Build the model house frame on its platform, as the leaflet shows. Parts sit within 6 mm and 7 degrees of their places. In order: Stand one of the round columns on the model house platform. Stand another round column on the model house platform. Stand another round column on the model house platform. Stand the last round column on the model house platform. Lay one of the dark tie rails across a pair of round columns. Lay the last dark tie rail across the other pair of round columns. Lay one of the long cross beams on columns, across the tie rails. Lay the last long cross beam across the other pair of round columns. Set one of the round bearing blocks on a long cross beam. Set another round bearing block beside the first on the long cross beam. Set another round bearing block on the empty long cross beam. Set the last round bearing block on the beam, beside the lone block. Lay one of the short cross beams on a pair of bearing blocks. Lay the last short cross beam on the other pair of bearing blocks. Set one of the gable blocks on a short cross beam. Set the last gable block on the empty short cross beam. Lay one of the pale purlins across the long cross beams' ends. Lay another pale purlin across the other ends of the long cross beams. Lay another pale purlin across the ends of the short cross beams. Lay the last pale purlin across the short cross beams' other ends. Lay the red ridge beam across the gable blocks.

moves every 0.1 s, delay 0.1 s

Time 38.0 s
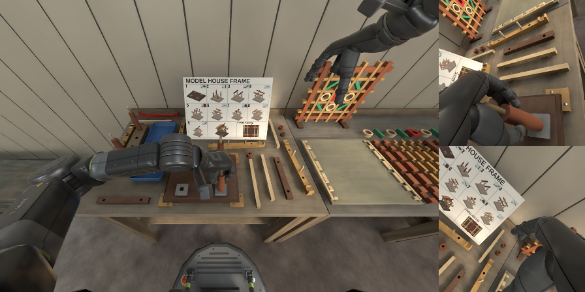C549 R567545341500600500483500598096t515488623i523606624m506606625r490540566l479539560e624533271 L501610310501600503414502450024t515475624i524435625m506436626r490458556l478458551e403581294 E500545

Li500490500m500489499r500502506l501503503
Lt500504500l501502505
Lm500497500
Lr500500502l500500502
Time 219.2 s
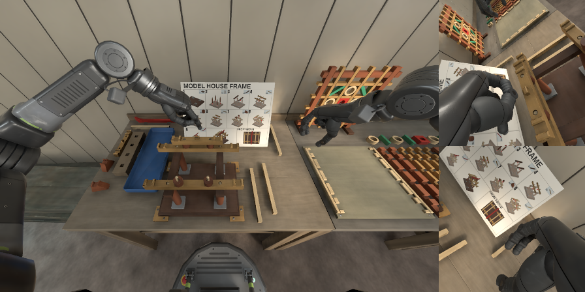C549 R573580330500600500458500591038t515520625i524574625m506573626r490540566l479539559e635545251 L468577339501600504401501487000t535418587i521397625m505471595r490460566l479461560e388555290 E500545

L450522514500483500500i500498500
L451524513500482500500t500500499i500497500m500500497
L452524511500481500500i500497499m500500497
L453525511499481500500t500499499i500497499m500500497e482503473
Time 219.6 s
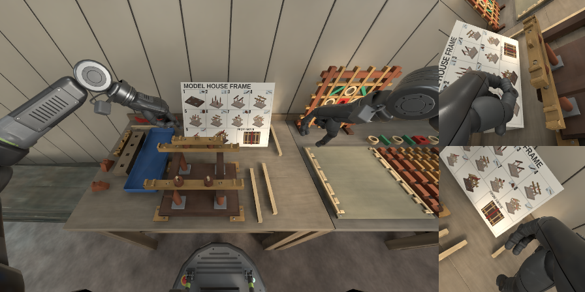C549 R573580330500600500458500591038t515520625i524574625m506573626r490540566l479539559e635545251 L448586346500600504406502465000t536418586i521394624m505472590r490460566l479461560e379559279 E500545

L454525510499481500500m500500497e485501476
L454525511500481500500m500499497e487501478
L455525511500481500500m500499497
L454524512500480500500m500499498
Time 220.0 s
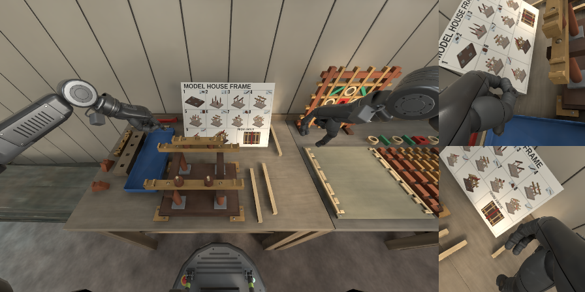C549 R573580330500600500458500591038t515520625i524574625m506573626r490540566l479539559e635546251 L430596350500600502419501442000t536417586i521392623m505472586r490460566l479461560e373560270 E500545

L456523512500481500500m500499497
L454523512500481500500m500499497
L452523512499481500500m500499497
L450523511500481500500m500499497
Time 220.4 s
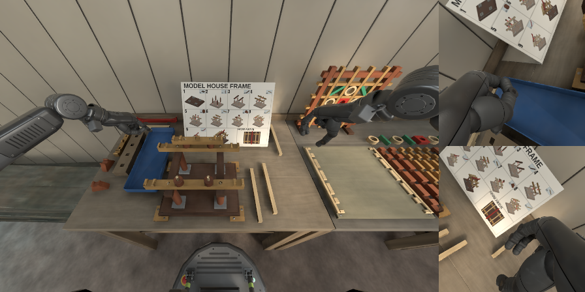C549 R573580330500600500458500591038t515520625i524574625m506573626r490540566l479539559e635545251 L413606355500600502437501423000t536417585i521391623m505470582r490460566l479461560e370561264 E500545

L450524511500482500500m500499497
L450524510500483500500m500499497
L451523510500484500500m500499497
L455523509500486500500e502503503
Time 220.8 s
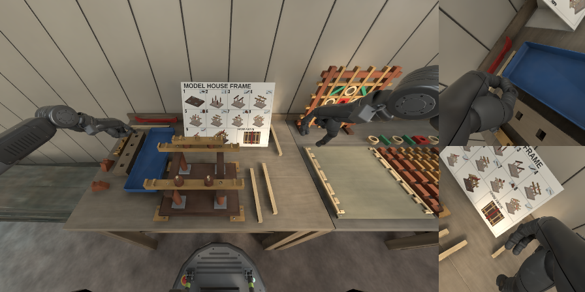C549 R573580330500600500458500591038t515520625i524574625m506573626r490540566l479539559e635545251 L393615359500600501458501409000t536417585i521391623m505469578r490460566l479461560e369563262 E500545

L460522508500489500500m500499498
L471519506500493500500m500499498
L484518503500496500500m500498498
L494513502500498501500m500498498
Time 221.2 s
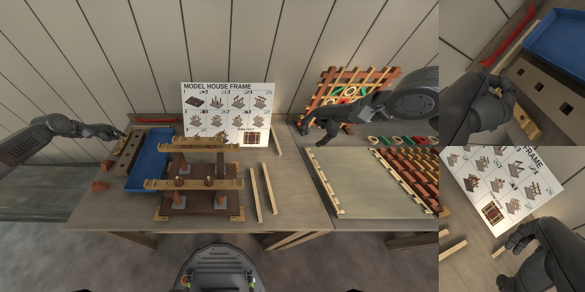C549 R573580330500600500458500591038t515520625i524574625m506573626r490540566l479539559e635546251 L377625363501600500473500404000t536417585i521391623m505468575r490460566l479461560e371566263 E500545

L499506500m500498498
L500501499m500499498
Lm500499498
Lm500499498
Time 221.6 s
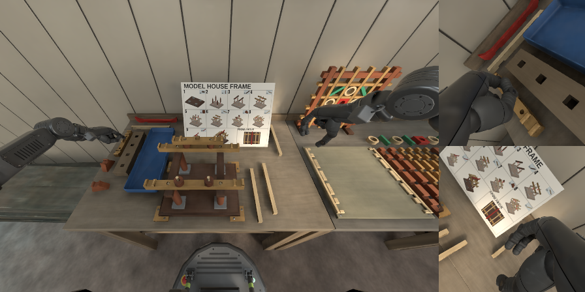C549 R573580330500600500458500591038t515520625i524574625m506573626r490540566l479539559e635546251 L375629363500600500474500403000t536417585i521391623m505465572r490460566l479461560e371567264 E500545

Lm500498498
Lm500498498
L501498500m500498498
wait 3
L501505499
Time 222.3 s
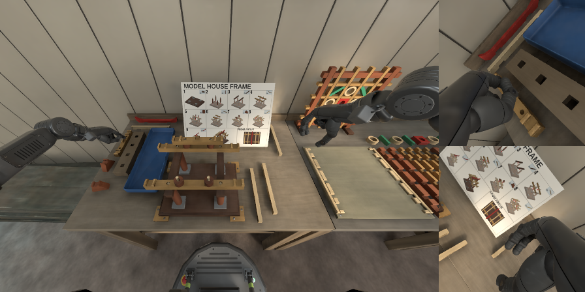C549 R573580330500600500458500591038t515520625i524574625m506573626r490540566l479539559e635546251 L375628363500600500474500403000t536417585i521391623m505462569r490460566l479461560e371567264 E500545

L501511499
L501516499
L501515499
L502514498
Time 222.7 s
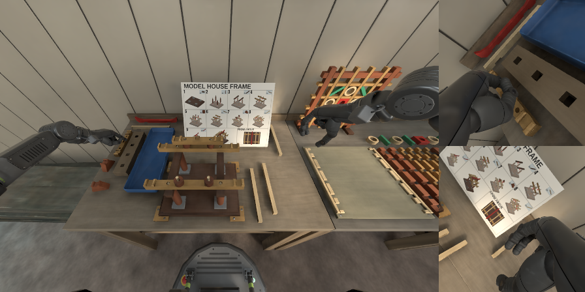C549 R573580330500600500458500591038t515520625i524574625m506573626r490540566l479539559e635546251 L376633363500600500474500403000t536417585i521391623m505462569r490460566l479461560e372569265 E500545

L501512499
L497506499
L493502499
L490499499
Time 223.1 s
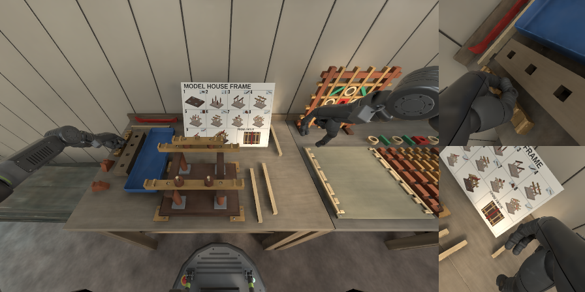C549 R573580330500600500458500591038t515520625i524574625m506573626r490540566l479539559e635546251 L375637363500600500474500403000t536417585i521391623m505462569r490460566l479461560e373571265 E500545

L490499499500501500500
L491499499
L493498500
L498493500
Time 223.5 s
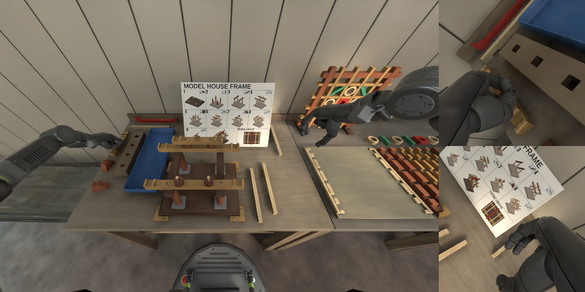C549 R573580330500600500458500591038t515520625i524574625m506573626r490540566l479539559e635546251 L371637363500600500473500404000t536417585i521391623m505462569r490460566l479461560e373571265 E500545

L502487500
L503481499
L502478499
L500479499
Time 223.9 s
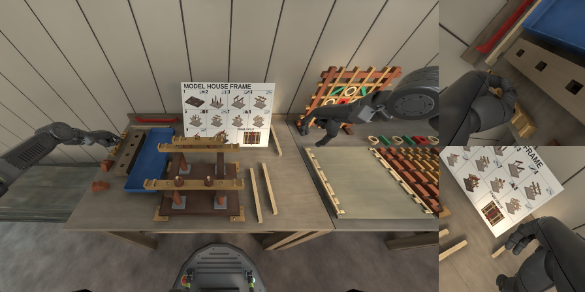C549 R573580330500600500458500591038t515520625i524574625m506573626r490540566l479539559e635546251 L372633363500600500473500404000t536417585i521391623m505462569r490460566l479461560e372570265 E500545

L501483500
hold
L500496499
hold
